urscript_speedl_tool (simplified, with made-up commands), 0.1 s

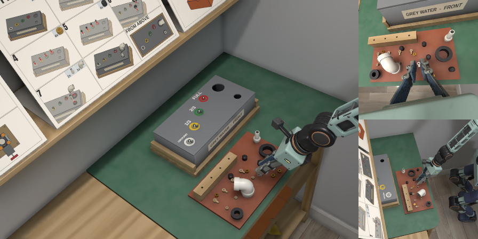R 157 1017 768, -45 85 28, 51 -1 86, 15. Base. Camera 1871, -7 71 70, 100 10 0

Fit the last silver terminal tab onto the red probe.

speedl(in_tool([-0.007, -0.001, 0.022, 0.00, 0.00, 0.00]), a=5)
rq_move(227)
set_base([0.000, 0.000, 0.00])
